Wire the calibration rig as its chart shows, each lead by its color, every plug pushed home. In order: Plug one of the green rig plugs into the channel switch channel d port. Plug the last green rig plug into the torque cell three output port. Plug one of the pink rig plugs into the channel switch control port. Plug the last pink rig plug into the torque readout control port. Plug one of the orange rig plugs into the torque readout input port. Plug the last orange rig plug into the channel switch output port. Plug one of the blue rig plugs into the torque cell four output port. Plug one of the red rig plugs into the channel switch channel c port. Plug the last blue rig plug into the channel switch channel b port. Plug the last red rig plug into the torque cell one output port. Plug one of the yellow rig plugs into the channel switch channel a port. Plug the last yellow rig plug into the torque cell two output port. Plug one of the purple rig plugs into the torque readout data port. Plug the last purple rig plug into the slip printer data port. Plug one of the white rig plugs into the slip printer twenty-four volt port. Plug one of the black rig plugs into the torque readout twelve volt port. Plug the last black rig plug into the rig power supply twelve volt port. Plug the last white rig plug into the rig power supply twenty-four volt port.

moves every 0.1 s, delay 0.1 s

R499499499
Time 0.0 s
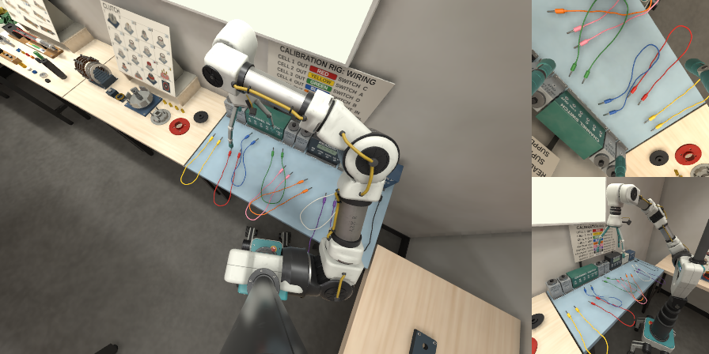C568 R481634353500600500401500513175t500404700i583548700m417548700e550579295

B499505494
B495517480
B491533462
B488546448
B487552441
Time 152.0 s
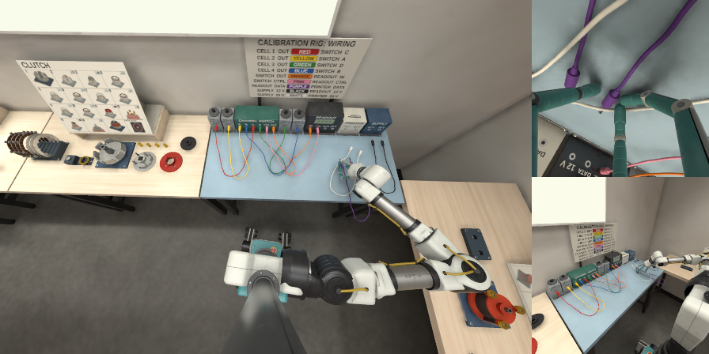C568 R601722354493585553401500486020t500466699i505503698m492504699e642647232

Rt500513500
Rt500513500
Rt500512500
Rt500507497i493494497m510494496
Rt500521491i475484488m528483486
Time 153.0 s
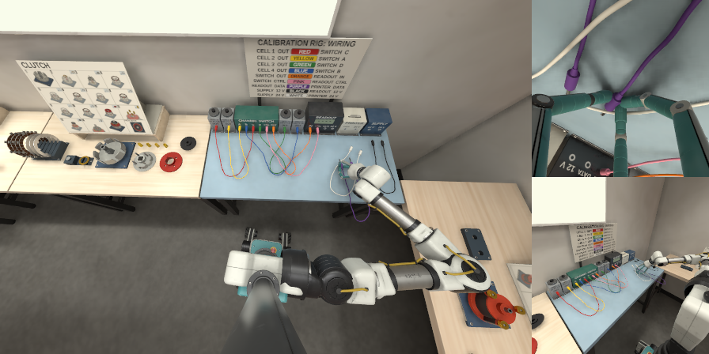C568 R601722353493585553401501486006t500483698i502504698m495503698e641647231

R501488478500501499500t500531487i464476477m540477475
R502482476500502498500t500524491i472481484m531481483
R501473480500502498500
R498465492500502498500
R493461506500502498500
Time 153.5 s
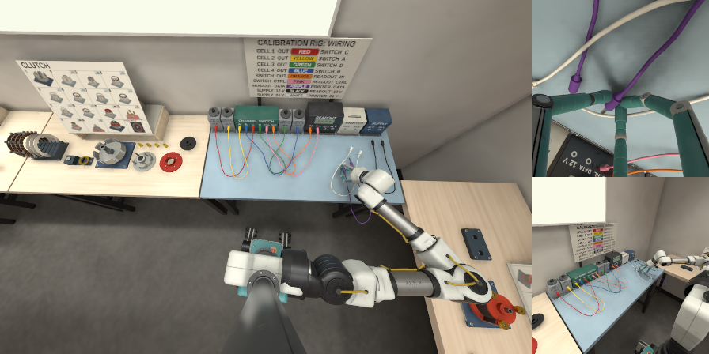C568 R601717346495585553401502487006t500482698i502504698m495503699e641650224

R487464524500503498500
R480471540500503498500
R475480551500503498500
R472488558500502497500
R471493560500502497500e486474570
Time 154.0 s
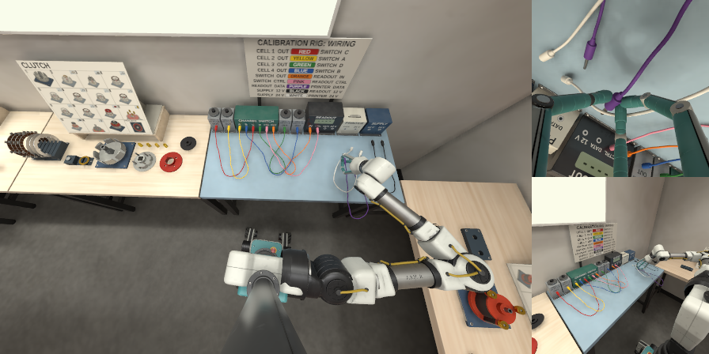C568 R597705356498585553401504491006t500482698i502504698m495503699e641643236

R471497561501502498500e481477568
R472500561501502498500
R473504560501503498500
R474510557501503498500
R477515551501503498500
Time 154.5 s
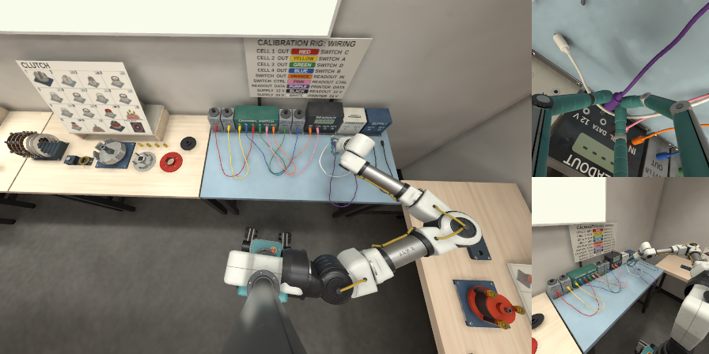C568 R587705380503585553400507494006t500482698i502504698m495503699e633634264

R482519541501502498500t500528489i468478480m536479479
R488520529501502497500t500527490i469479482m534480481e482505531
R493516517t500524491i472481483m531481482e488504520
R496510508
hold
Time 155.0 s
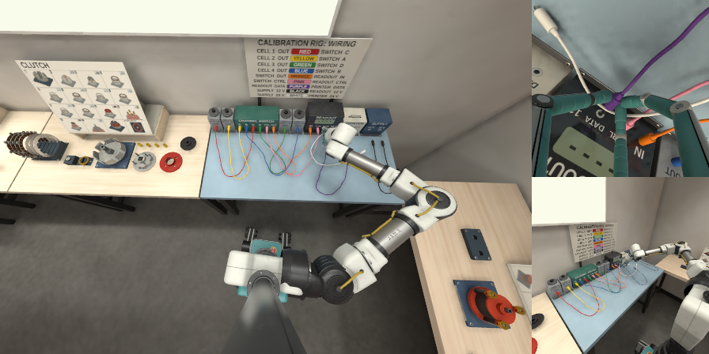C568 R581712395507585553401510497006t500482698i502504698m495503699e624634281

hold
hold
hold
hold
hold
R500498499
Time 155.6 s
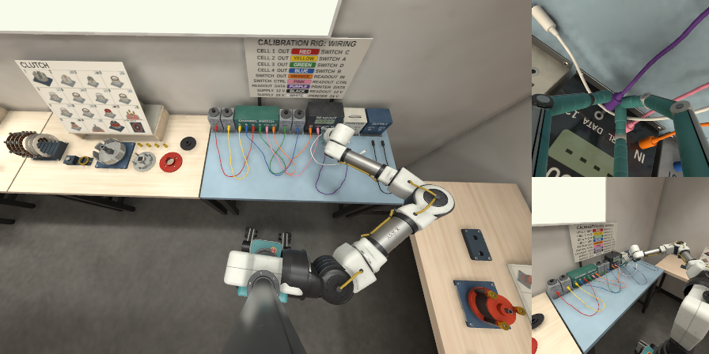C568 R581713396508584553401511497006t500482698i502504698m495503699e624634281

hold
hold
R499498499
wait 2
R498498500500501500500
R497499502500502500500
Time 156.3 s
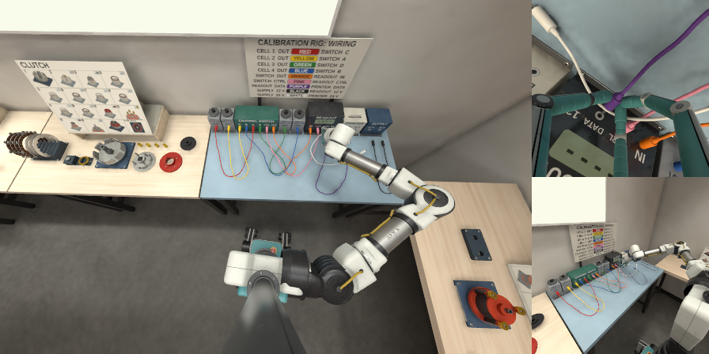C568 R581713396508584553401511497006t500482698i502504698m495503699e624634281

R497499504
R497499505
R498498506499501500500
R498498506
R499498507
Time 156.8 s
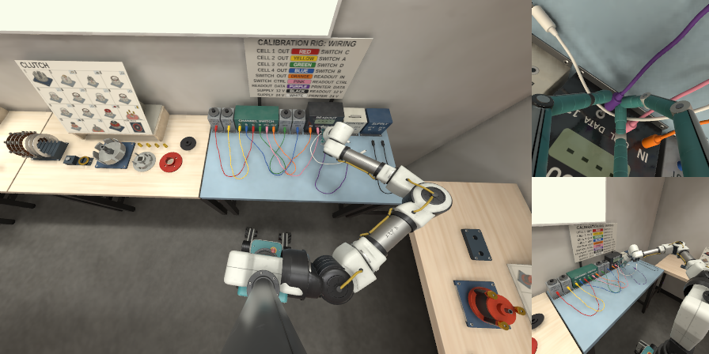C568 R580713398508585552401510499006t500482698i502504698m495503699e622634283

R499498507
R499499506
R499499506
R499499506
R499498508t500528489i467478480m535479479
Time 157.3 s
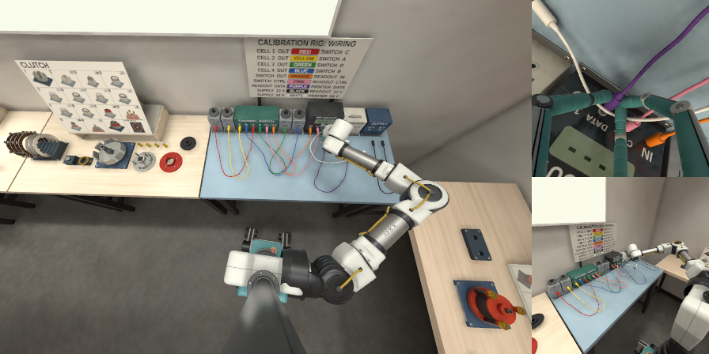C568 R580713401509585552401510500006t500482698i502504698m495503699e621634285

R499498509t500532487i463476476m539477475
R499498510t500535485i460474473m543475472
R499499509
R499498509m542475472
R499499510
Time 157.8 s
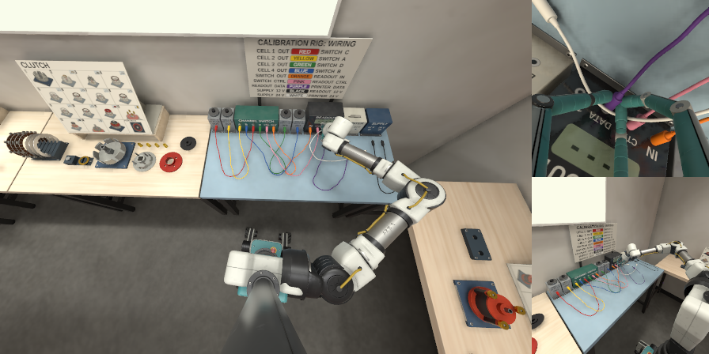C568 R581713404509585552401510500005t500483698i503504698m496503698e619634288

R498498512
R498498513
R498499512
R498498509
hold
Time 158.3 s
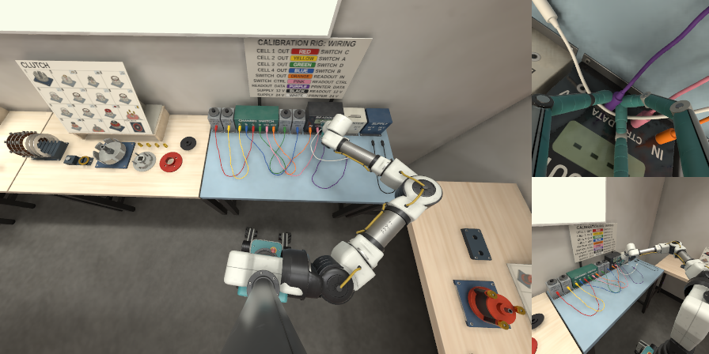C568 R581713407509585551401510500005t500483698i503504698m497503698e618635290

hold
hold
R498498500
R497498495
R497498494
R497498495501499500500
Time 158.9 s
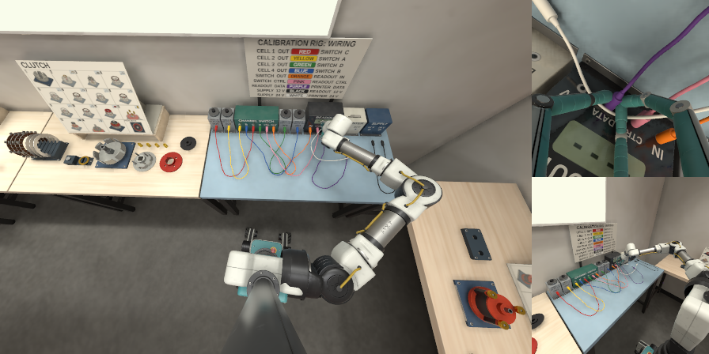C568 R581713406509585552401510500005t500483698i503504698m496503699e618635289

hold
R497498496
hold
hold
Rt500487500i505500502m497501501
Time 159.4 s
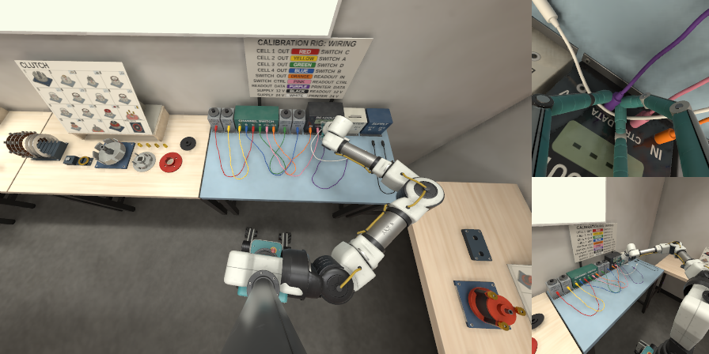C568 R581713405509585552401510499005t500483698i502504698m496503699e619635287

Rt500488500
Rt500488499
Rt500486500m499502500
Rt500492501i501501500
Rt500497502
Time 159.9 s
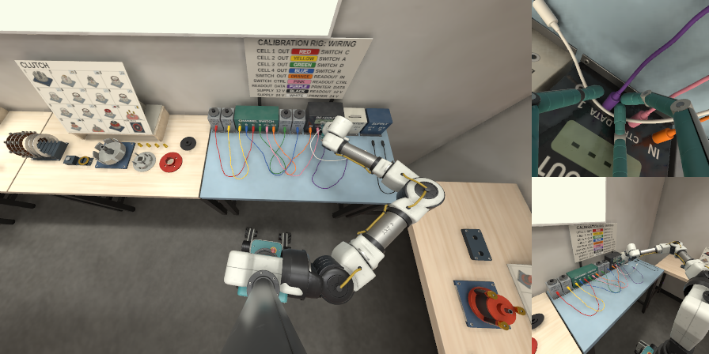C568 R580712405508585552401510499020t500467697i507504700m493504700e619635287

hold
Rt500502501
hold
hold
hold
